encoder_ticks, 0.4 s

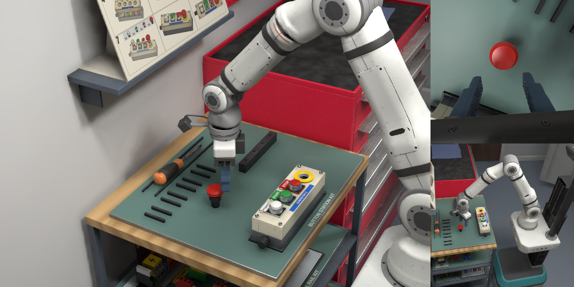R joints 5 26 114 0 41 145, 536 -45 894, 0 0 -100, 51 -86 0, 52. Torso joints 462. Base. Camera -116 1024 1799, 45 -71 -54, -85 -52 -3
2108,2344,3340,2043,2509,3694,52,462,0,0,2048

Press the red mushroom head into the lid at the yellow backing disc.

2092,2376,3293,2046,2520,3707,52,462,0,0,2048
